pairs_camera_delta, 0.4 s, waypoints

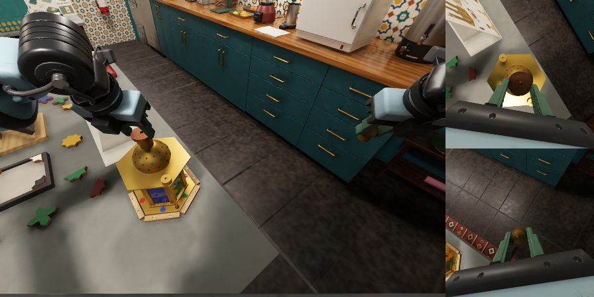R 327 -41 409, 7 26 96, 99 13 -11, 29. L -192 -39 424, 5 36 93, 99 10 -9, 45. Base. Head 0 47. Camera 555, 0 -68 -73

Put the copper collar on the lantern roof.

R: position x=+0 y=+0 z=+0 grip=-29 | L: position x=+0 y=+5 z=+4 grip=-10 | base forward=+0 left=+0 turn_left=+0.0
